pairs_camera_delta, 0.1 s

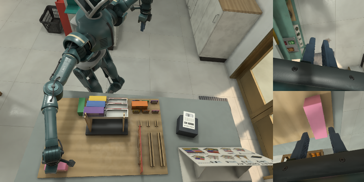R -418 370 878, -34 52 78, 4 84 -54, 43. L 43 -432 1196, -10 54 83, 37 -76 54, 16. Base. Camera 1086, 9 -54 -84

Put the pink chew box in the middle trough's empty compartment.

R: position x=-1 y=+1 z=+2 rotation rx=+0.0 ry=+0.0 rz=+0.0 | L: position x=+0 y=+0 z=+0 | base forward=+0 left=+0 turn_left=+0.0
